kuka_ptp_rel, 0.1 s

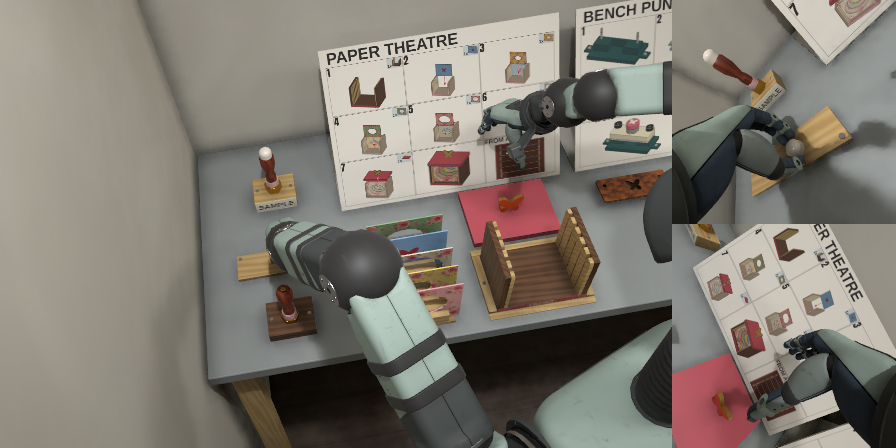R joints 150 28 38 111 46 -5 -14, 530 -183 954, 0 0 -100, 100 0 0, 81, tips 13 -10 103, 18 89 104, 3 90 105, -11 90 102. L joints 131 0 -4 91 -11 -4 -8, 616 192 824, -1 -1 -100, -98 19 1, 25, tips 12 -19 104, 20 -56 106, 5 -57 105, -8 -34 55. Torso joints 607. Base. Camera -28 397 1856, 52 -24 -82, -51 -86 -8

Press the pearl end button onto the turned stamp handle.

L: PTP_REL {A1 -0.03, A2 -0.01, A3 0.01, A4 0.02, A5 0.01, A6 0.06, A7 0.01}
L: GRIP(17.2)
L: SET_thumb({thumb_x 0.1, thumb_y -1.9, thumb_z 0.0})
L: SET_index({index_x 0.0, index_y 1.9, index_z 0.0})
L: SET_middle({middle_x 0.0, middle_y 1.6, middle_z 0.0})
